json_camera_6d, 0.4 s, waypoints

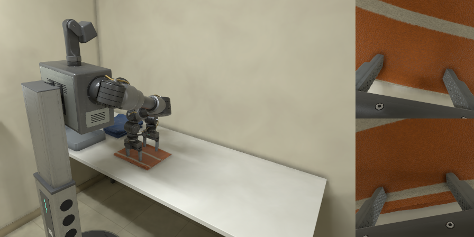R -280 245 1635, -1 92 40, 83 23 -51, 94. L -188 199 1763, -6 95 32, -83 -23 51, 94. Base. Camera 850, 4 -93 -36
{"right": {"position": [-0.280, 0.245, 1.635], "rotation": [0.560, -0.325, 0.762, 0.829, 0.230, -0.510], "gripper": 0.094}, "left": {"position": [-0.188, 0.199, 1.763], "rotation": [-0.555, 0.234, -0.798, -0.829, -0.226, 0.511], "gripper": 0.094}, "base": [0.000, 0.000, 0.000]}

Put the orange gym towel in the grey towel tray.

{"right": {"position": [-0.281, 0.249, 1.636], "rotation": [0.559, -0.327, 0.762, 0.829, 0.230, -0.510], "gripper": 0.094}, "left": {"position": [-0.188, 0.203, 1.765], "rotation": [-0.555, 0.234, -0.798, -0.829, -0.226, 0.511], "gripper": 0.094}, "base": [0.000, 0.000, 0.000]}
